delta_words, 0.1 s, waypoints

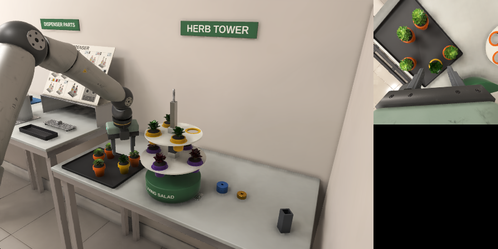R -234 453 909, -8 98 19, 92 0 39, 59. Base. Camera 560, 1 35 94, 100 -2 0

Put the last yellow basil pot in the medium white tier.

R left 1 down 4 tipaway 0 B500500500
